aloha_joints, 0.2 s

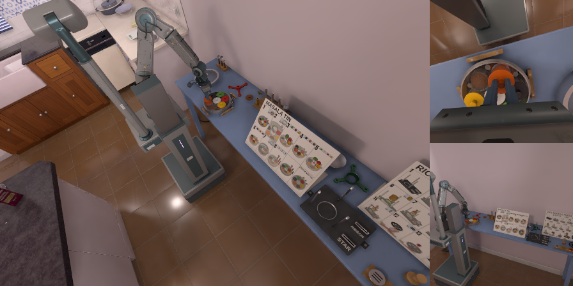R joints 73 25 -42 136 34 30 -42, -54 -321 83, 0 0 -100, 98 -18 0, 14. Torso joints 532. Base. Camera -1002 56 993, 54 -19 -82, -55 -82 -18
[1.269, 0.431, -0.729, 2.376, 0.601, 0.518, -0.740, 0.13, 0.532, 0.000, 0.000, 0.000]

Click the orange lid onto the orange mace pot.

[1.321, 0.463, -0.674, 2.384, 0.656, 0.478, -0.793, 0.06, 0.532, 0.000, 0.000, 0.000]
